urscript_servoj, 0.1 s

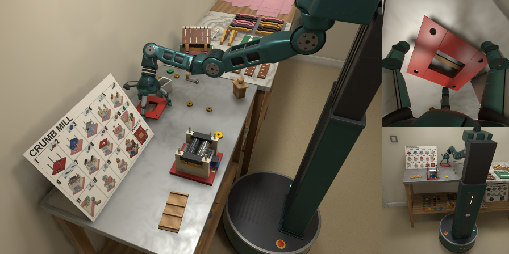R joints -5 56 43 41 -97 96, 638 118 886, 0 0 -100, 9 -100 0, 148, tips 0 -84 152, 73 42 152, -73 42 152. Torso joints 638. Base. Camera 94 964 1700, 28 -67 -69, -92 -38 0
servoj([-0.0835, 0.9778, 0.7486, 0.7079, -1.6916, 1.6714])
rq_move(0)
set_thumb([0.000, -0.084, 0.152])
set_index([0.073, 0.042, 0.152])
set_middle([-0.073, 0.042, 0.152])
set_torso([0.638])
set_base([0.000, 0.000, 0.0000])

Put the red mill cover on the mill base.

rq_move(15)
set_thumb([0.000, -0.078, 0.153])
set_index([0.068, 0.039, 0.153])
set_middle([-0.067, 0.039, 0.153])
